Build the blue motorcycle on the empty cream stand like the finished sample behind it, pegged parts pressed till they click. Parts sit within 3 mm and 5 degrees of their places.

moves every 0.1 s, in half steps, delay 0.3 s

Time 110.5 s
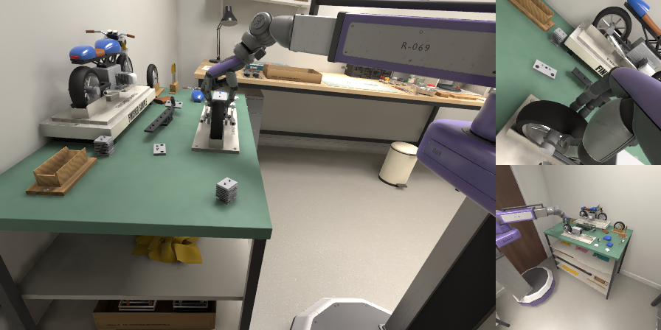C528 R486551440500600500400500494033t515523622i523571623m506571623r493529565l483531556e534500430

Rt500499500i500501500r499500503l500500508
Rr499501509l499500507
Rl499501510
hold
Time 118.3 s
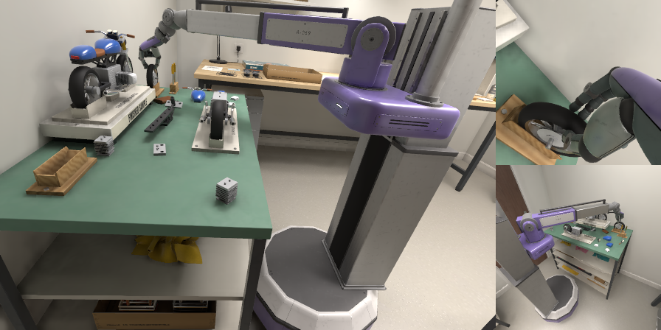C528 R398552563498597526400500495023t515529622i524569623m506566623r491531578l481532571e449502543

Ri500493499
Rt501505499i500497500m500498500
Rt502514496i499495499m500494498r500499497l501500498
Rt503523492i498491498m499491497r500499496l502499496
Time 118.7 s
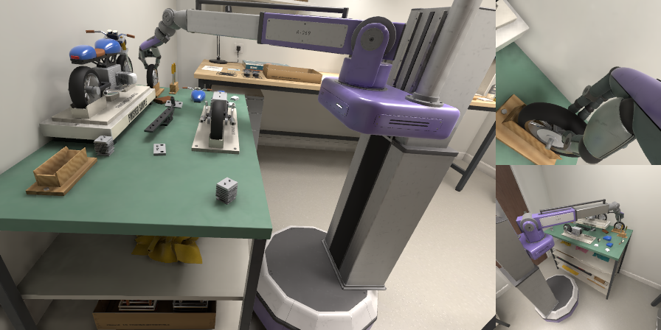C528 R398552563498597526400500495023t515528622i524566623m507566623r491531578l481532571e449502543

Rt502523491i498489497m499490496r500499496
Ri498487497m499489496r500499496l502500496
Rr500499496l502500496
Rr500499496
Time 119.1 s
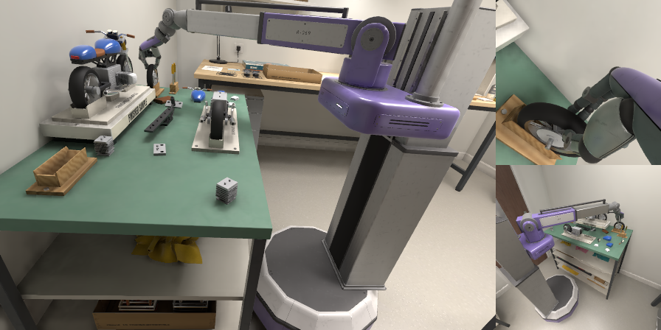C528 R398552563498597526400500495020t515530622i524565623m507565623r491531577l482532569e449502543

Rr500499496l501499496
Rr500499496l500499496
R504496500
Rr500499496l500500497
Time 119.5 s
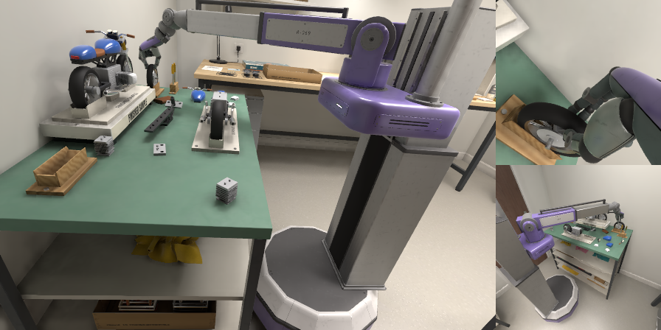C528 R398552563498597526400500495019t515531622i523564623m506565623r492529572l484531563e449502543

Rr500499496
hold
Rr500500497l501501499
R502486500
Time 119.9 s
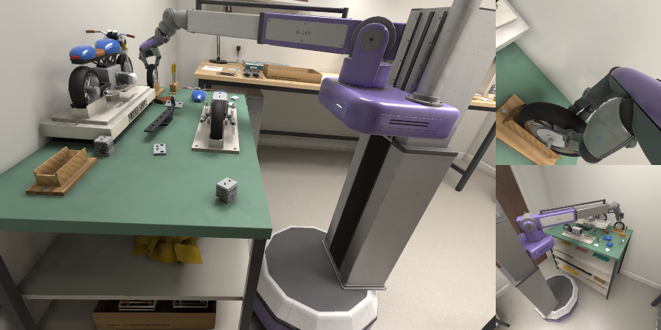C528 R398552563498597526400500495019t515531622i523564623m506565623r492528568l483530558e449502543

R502466500
R502450498
R502442498r500501498
R502446498
R502452500
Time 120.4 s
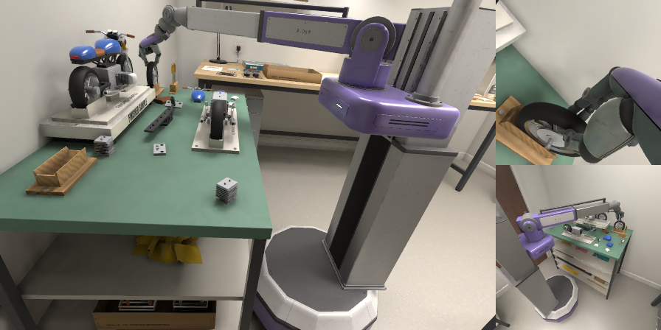C528 R398548564498597526400499495019t515531622i523564623m506565623r492528566l484531557e449500543

R504466500
hold
R502494500
hold
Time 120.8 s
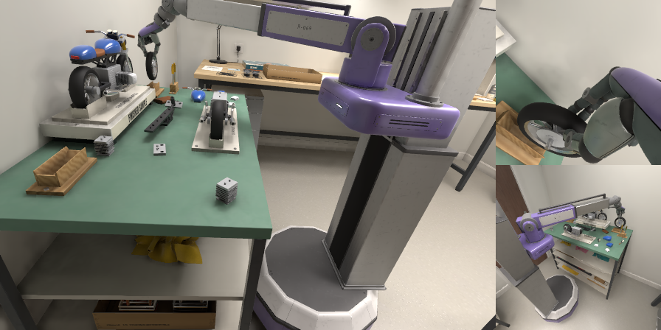C528 R398538563498597526400500495019t515531622i523564623m506565623r492529565l484531557e449491543

hold
hold
B495506500
B487516500
B479528500
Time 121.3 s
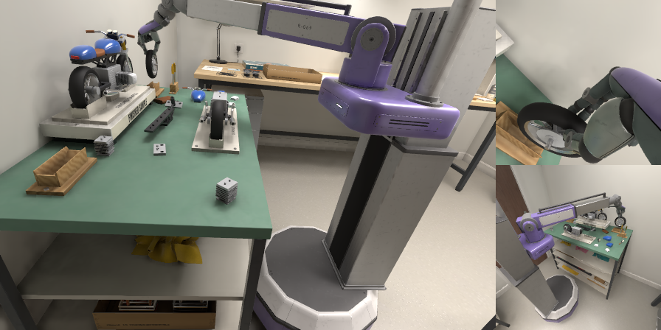C528 R398537563498597526400500495019t515531622i523564623m506565623r492529565l484531557e449489543

B472537500
B467543499
B464546499
B464546500
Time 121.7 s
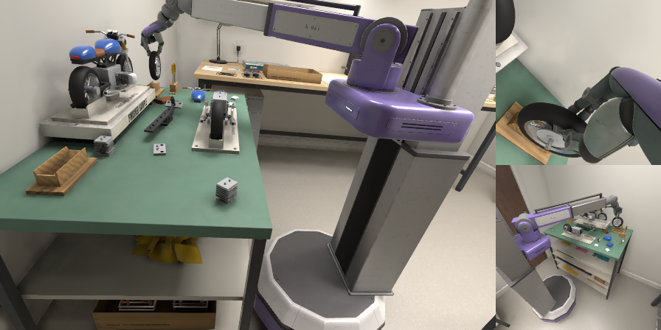C528 R405537555498597526400500495019t515531622i523564623m506565623r492529565l484531557e455489537

B466543500
B471537499
B478529500
B486518500
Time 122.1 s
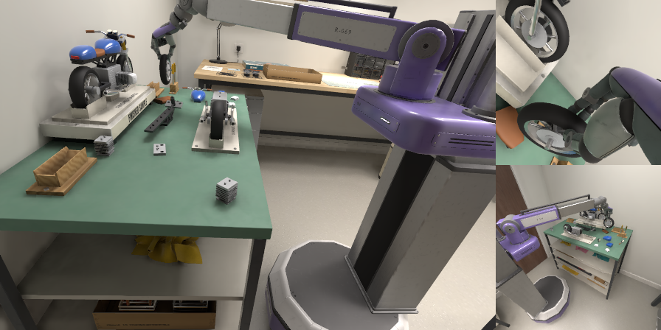C528 R422537537498597526400500495019t515531622i523564623m506565623r492529565l484531557e471489519

hold
hold
hold
hold
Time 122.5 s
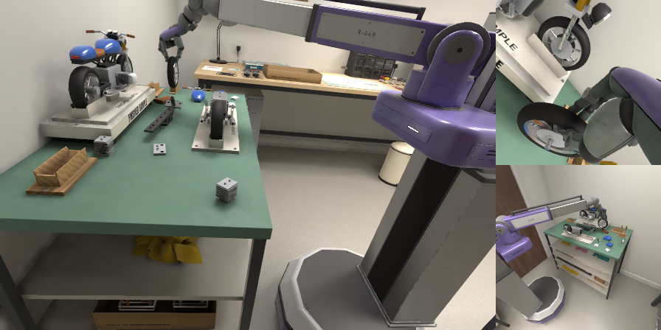C528 R432537526498596526400500495019t515531622i523564623m506565623r492529565l484531557e482489507

hold
R530492491
R559486482
R591480468t502521492m500488495r500500497
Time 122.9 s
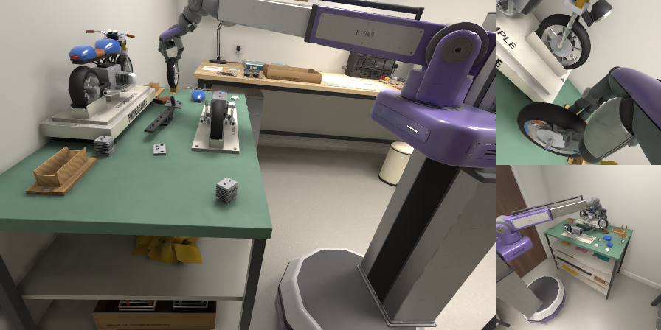C528 R431537527498597526400500495019t515531622i523564623m506565623r492529565l484531557e482489507

R609480462
R618482459
R622486459
R622494459
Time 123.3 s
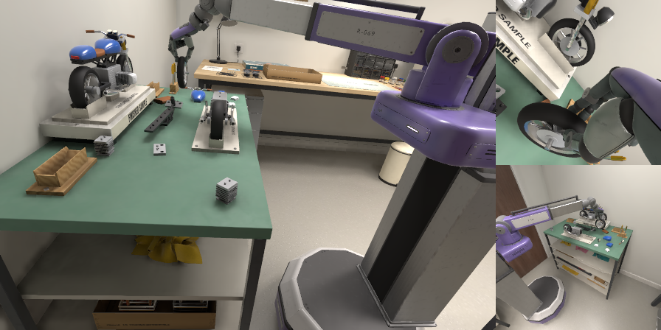C528 R444535523498596526400499495019t515531622i523564623m506565623r492529565l484531557e492487503

R618506457
R603520464
R579530473
R545534484
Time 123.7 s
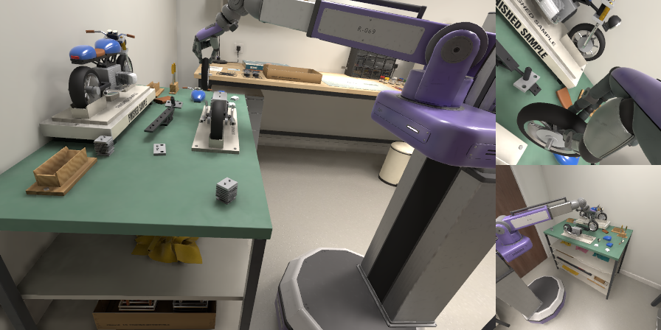C528 R469533515498596526400499495019t515531622i523564623m507565623r492529564l484531556e516486495

R520532493
R506520498
hold
hold
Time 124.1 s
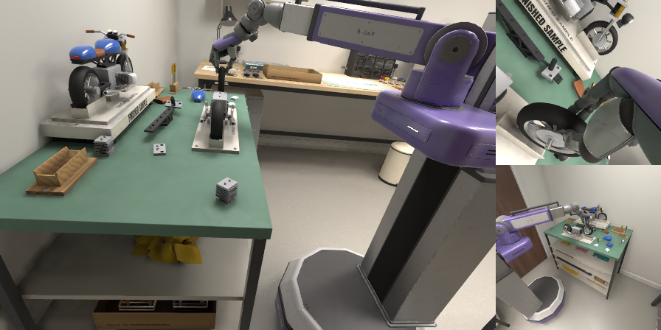C528 R483539510498596526400499495019t515531622i523564623m507565623r492529564l484531556e532491488

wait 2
R500498500
hold
R500500500
hold
R500498500
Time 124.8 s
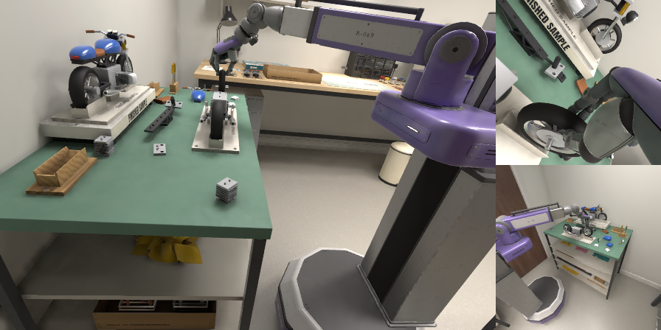C528 R483541510498597526400500495019t515531622i523564623m507565623r492529564l484531556e533493488

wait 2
R500514502500502502500
R500532504500502504500
R500540502
R502538500500500502500
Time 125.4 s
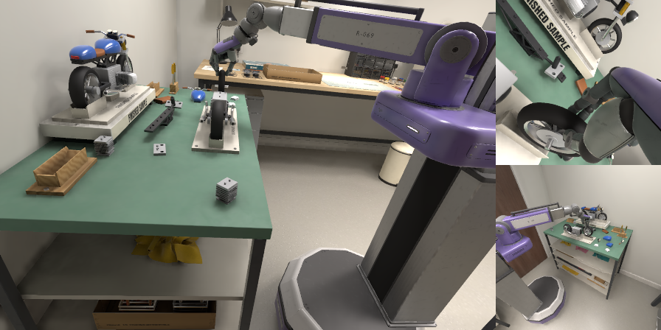C528 R483541510498597526400500495019t515531622i523564623m507565623r492529564l484531556e532493488

R502530500
R502520500
hold
hold
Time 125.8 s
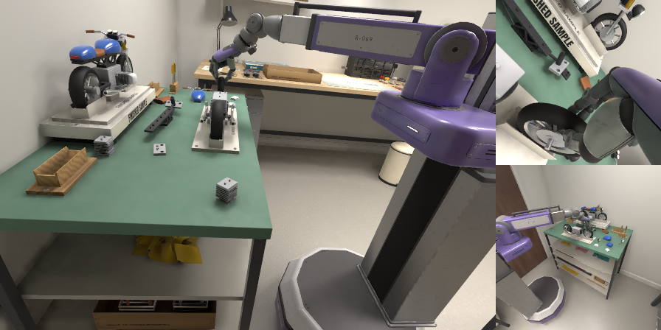C528 R482549510497596526400498496019t515531622i523564623m507565623r492529564l484531556e533500488

hold
R500500500t501511497i499494499m499494498r500500499
Rt500501500i500501500m500501500r500500499l500500499
Rt500499500r499500500l500500499
Ri500501500r499500500l500500501
Rt500499500i500501500m500501500r500500501l500500501
Ri500501500r501500500
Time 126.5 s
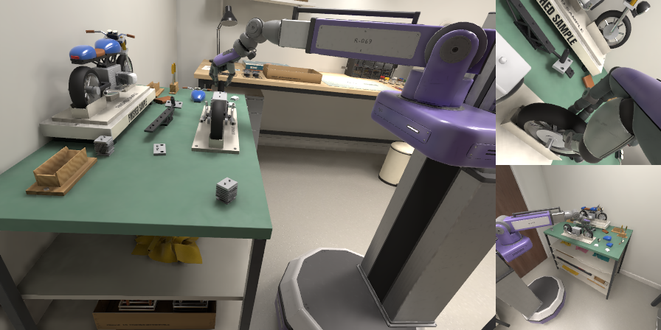C528 R482552510496596526400497496021t514530622i523565623m507566623r493528564l483531556e533502489

Rt500496500i500505500m500505500
Rr500500503l500499505
Rt501497500m500503500r499502507l500500509
Rr499502509l500500506
Rm499499500r499501506l499501508
Ri500499500r499500505
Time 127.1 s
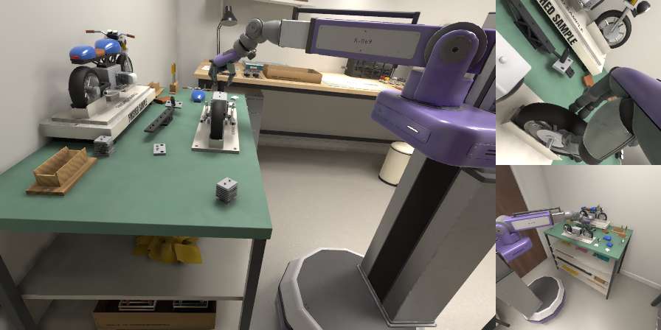C528 R482552510496596526400498496029t514526622i524569623m507570623r493528565l483531557e533502489

Rr499501503l500501503
Rr500501503l500501502
Rl500501502
hold
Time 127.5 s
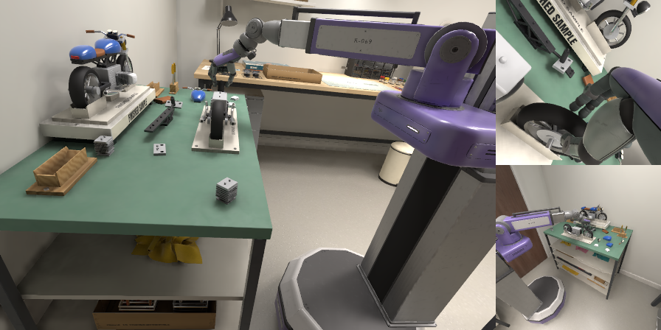C528 R482552510496596526400498496031t515525622i524571623m506570623r492530575l482531566e533502489

Rl500501503
R502496498
R502480494
R504462494498500500500t500499500i500501500m500501500
R504456508496500502500t500496500i500505500m500504500
R505460528492502502500t500494500i500506500m500506500
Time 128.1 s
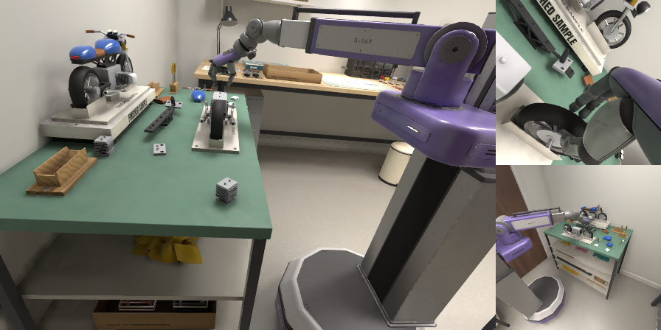C528 R483551510497596526400498496030t515525622i524570623m506570623r492531578l482533570e533502488

R512468556488500502500
R519480579486498503500
R526502597486494501500
R528526603488490496500
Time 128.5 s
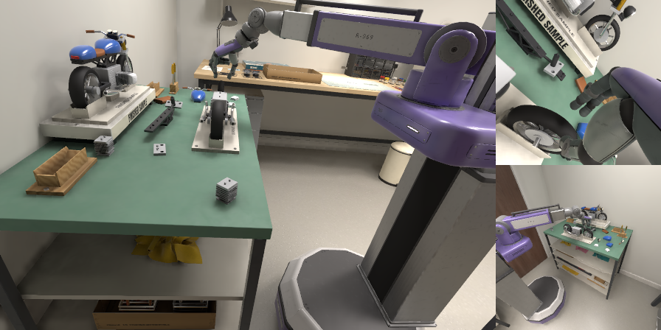C528 R483543513496597522400496497039t515521622i524575623m506574623r492531578l482533570e534496491

R530550601488488494500
R532570597486486495500
R529578583486484495500
R525576569488484494500
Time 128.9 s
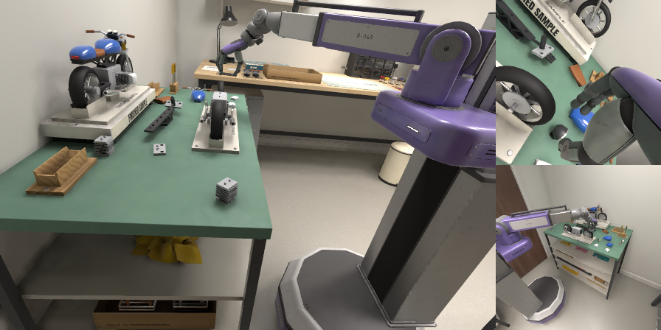C528 R488546533496599512400497491042t515519622i524576623m506576623r492531578l482533570e536496512

R518560547492488494500
R513542529494492496500
R506520512
hold
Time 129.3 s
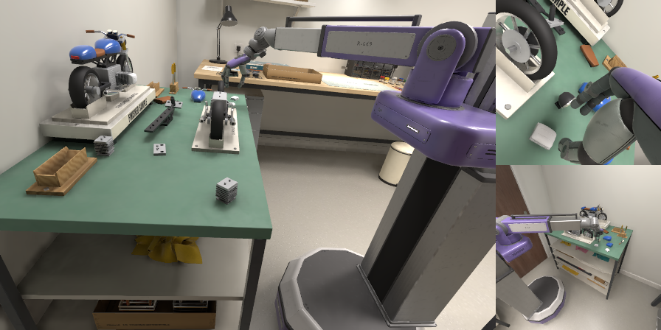C528 R494561549499600502402499481042t515519622i524576623m506576623r492531578l482533570e537508535

hold
hold
hold
R498520490
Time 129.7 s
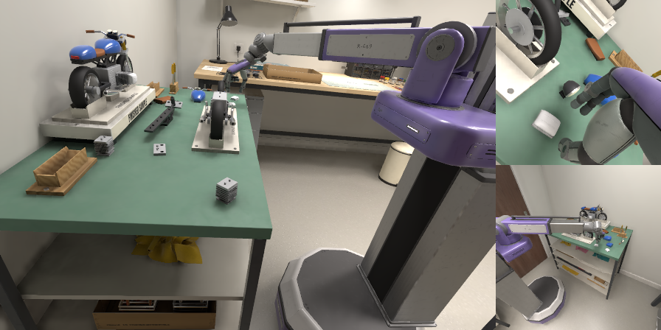C528 R495565552500600500402500478042t515519622i524576623m506576623r492531578l482533570e537513542

R495540480
R493554476
R493552480
R496546488
R498532496t500503500i500494500m500498500
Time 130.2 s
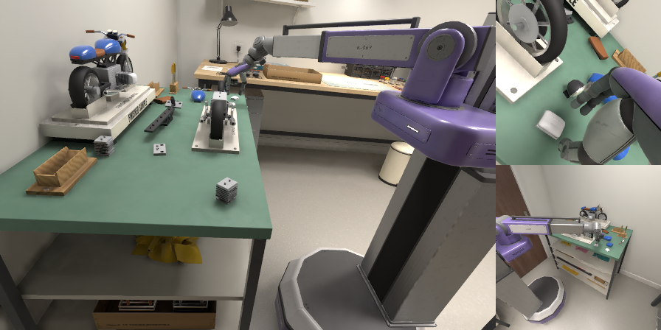C528 R494570550500600500402500478042t515519622i524576623m506576623r492531578l482533570e536516540

R500518498t500506500i500491500m500495500
R502506498i500491500
R502502498t500505500i500491499m500495500
Rt500504500i500491499m500495500
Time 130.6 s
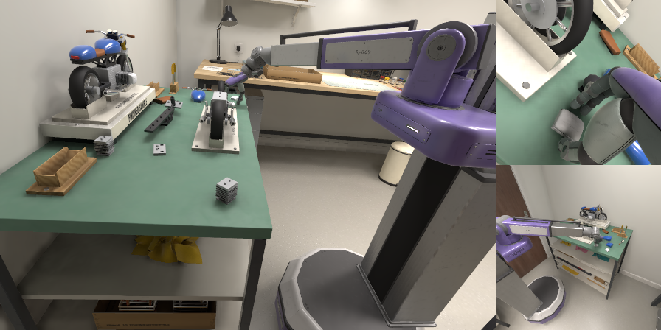C528 R493579547500600500402500478041t515519622i524575623m506576623r492531578l482533570e536525538

R500500500t500499500i500497500m500495500
Rm500495500
Rm500495500
Rt500501500i500497500m501500500
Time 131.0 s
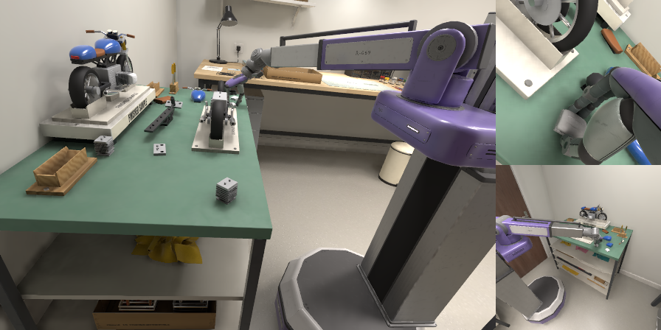C528 R493580547500600500402500478028t515524622i524565623m506570623r492531578l482533570e536525538

Rt501508498i499495499m500498499r500500499l501500500
Rt501514497i499493499m500496498r500499496l501499497
Rt502518495i499491498m499493497l502499496
Ri499491498r500499496
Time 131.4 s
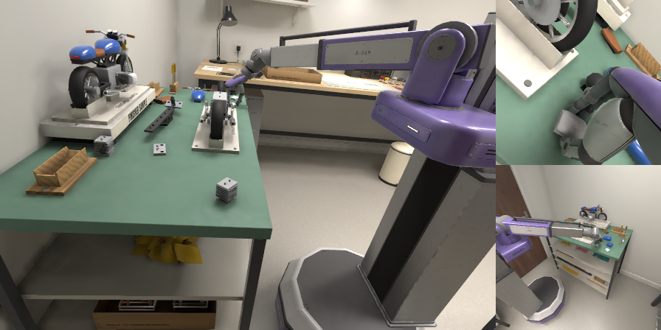C528 R493580547500600500402500478028t515523622i524564623m506566623r492531578l482533570e535525538

Ri499490498m500493498r500499496l502499496
Rr500499496l501499496
Rr500499496
R502488498i498491498r500499496l501499496
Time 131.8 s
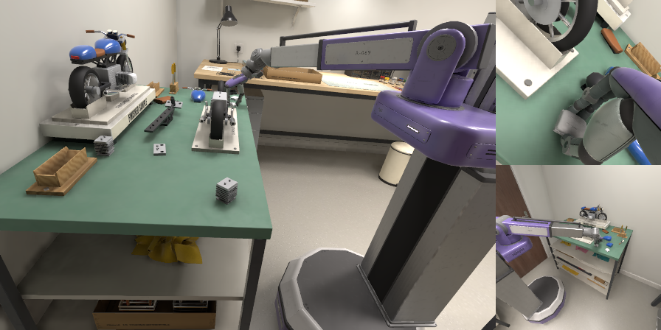C528 R493580547500600500402500478025t515525622i524564623m506565623r492530575l483531566e536526538

R502470498498500498500r500499496l501500496
R508446490496502494500
R515426475494504488500r500499496l500500498
R522414455491506482500
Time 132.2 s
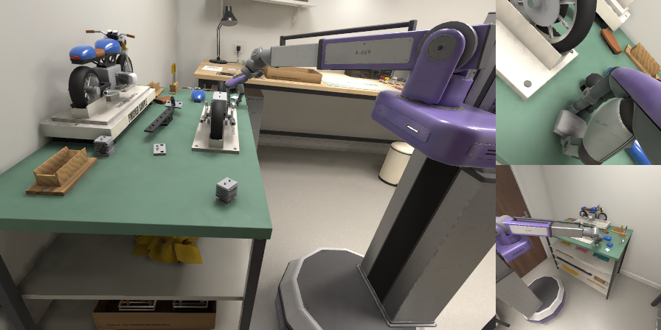C528 R493579547500600500402500478025t515524622i524563623m506565623r492529570l484530561e536525538

R523408437489508476500r500500496l500501498
R523410421491510474500
R518418409493512476500
R514430399495514478500
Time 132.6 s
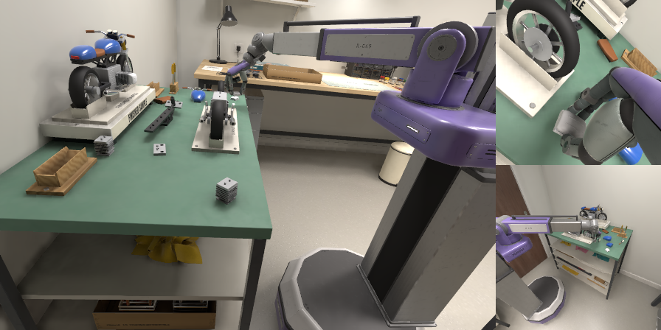C528 R497564541509599495402508481025t515524622i524563623m506565623r492528567l483530558e535512534

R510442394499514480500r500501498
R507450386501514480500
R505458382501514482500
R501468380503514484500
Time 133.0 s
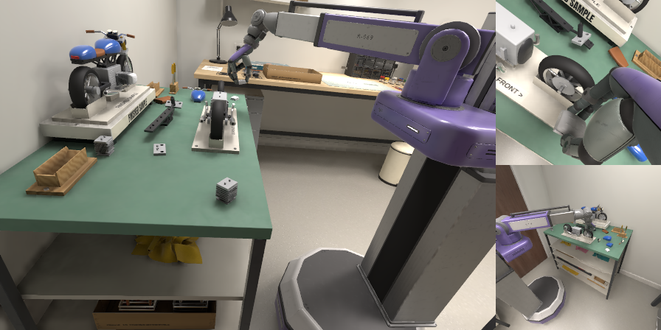C528 R501548522524596490403523490025t515524622i524563623m506565623r492528565l483531557e534496519

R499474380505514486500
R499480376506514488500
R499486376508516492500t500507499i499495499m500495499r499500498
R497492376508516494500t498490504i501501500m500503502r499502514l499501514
